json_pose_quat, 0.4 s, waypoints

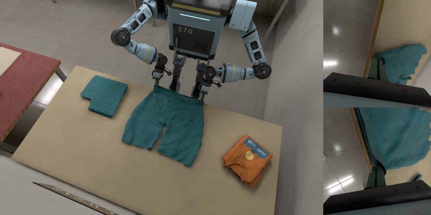R 344 -168 31, 56 0 -83, 83 -1 56, 2. L 349 174 31, 55 1 -83, 83 1 55, 3. Base. Camera 1062 162 1239, -42 -17 -89, -33 94 -3
{"right": {"position": [0.344, -0.168, 0.031], "rotation": [0.209, 0.679, 0.673, 0.207], "gripper": 0.002}, "left": {"position": [0.349, 0.174, 0.031], "rotation": [0.202, 0.675, 0.680, 0.205], "gripper": 0.003}, "base": [0.000, 0.000, 0.000]}

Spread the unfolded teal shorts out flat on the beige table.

{"right": {"position": [0.343, -0.168, 0.027], "rotation": [0.207, 0.680, 0.673, 0.205], "gripper": 0.000}, "left": {"position": [0.348, 0.174, 0.027], "rotation": [0.201, 0.675, 0.680, 0.205], "gripper": 0.002}}
